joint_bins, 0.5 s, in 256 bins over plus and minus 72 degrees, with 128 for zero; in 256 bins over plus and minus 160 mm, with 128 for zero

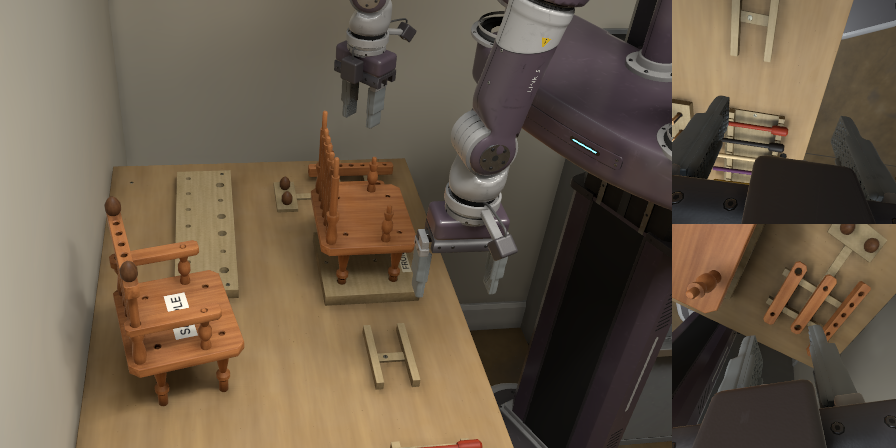R joints 37 11 44 122 5 3 -59, 244 -326 222, -1 1 -100, 29 -96 -1, 42. L joints -19 27 35 106 1 11 -96, 362 83 204, 0 0 -100, -91 42 -1, 90. Torso joints 875. Base. Camera 970 667 925, -45 -65 -61, -84 53 6

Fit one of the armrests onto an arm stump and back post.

134 168 139 110 119 95 191 115 128 126 130 127 128 129 128 244 126 128 128 128
